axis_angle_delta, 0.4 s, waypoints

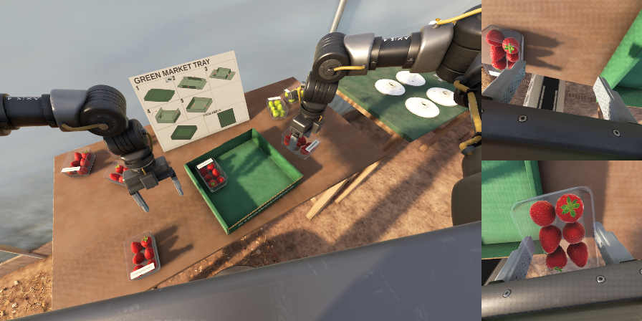R 520 -295 151, 0 0 -100, 55 -84 0, 78. L 396 168 125, -39 -14 -91, 33 -94 0, 93. Base. Camera 122 -14 659, 57 -10 -82, -18 -98 0

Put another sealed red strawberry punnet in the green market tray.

right position: -4.9 9.0 -1.8; rotation: 0.05 0.03 -1.00 7.9; gripper: 7.6
left position: -6.7 8.3 -1.0; rotation: 0.10 0.05 -0.99 3.9; gripper: 9.7
base: 0.0 0.0 0.0
